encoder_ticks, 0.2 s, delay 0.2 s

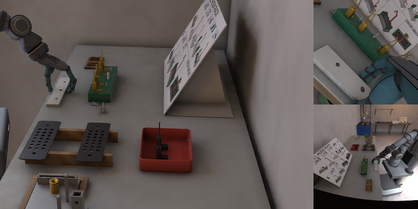R joints -2 -32 16 146 -20 34 46, 345 57 14, 0 0 -100, 97 -25 0, 46, tips 12 10 105, 20 69 106, 6 68 106. Torso joints 393. Base. Camera 320 -1296 602, 21 88 -43, 97 -22 3
2027,1689,2233,3711,1826,2435,2571,46,12,10,105,20,69,106,6,68,106,393,0,0,2048

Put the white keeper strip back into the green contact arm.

2029,1691,2236,3713,1824,2431,2574,42,13,14,105,20,66,106,6,64,106,393,0,0,2048
